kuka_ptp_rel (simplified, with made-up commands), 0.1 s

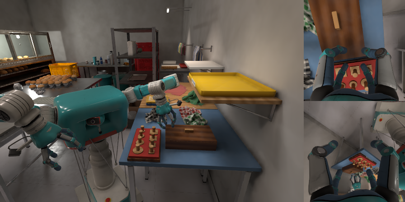R joints 130 76 -100 89 -42 80 81, 497 -239 210, 6 42 -91, -72 65 24, 100, tips 0 -57 123, 56 0 123, 0 56 123, -56 0 123. L joints 110 66 -74 106 -85 101 56, 498 250 135, 24 20 -95, 97 -14 21, 49, tips 0 31 123, 32 0 123, 0 -31 123, -32 0 123. Torso joints 245. Base. Camera 1018 -268 567, -73 57 -38, 62 78 -2

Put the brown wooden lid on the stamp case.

R: PTP_REL {A1 -0.02, A2 0.05, A3 0.00, A4 0.01, A5 0.01, A6 0.00, A7 -0.05}
R: GRIP(99.8)
L: PTP_REL {A1 -0.92, A2 1.55, A3 -0.40, A4 -0.45, A5 -1.67, A6 -0.48, A7 -0.57}
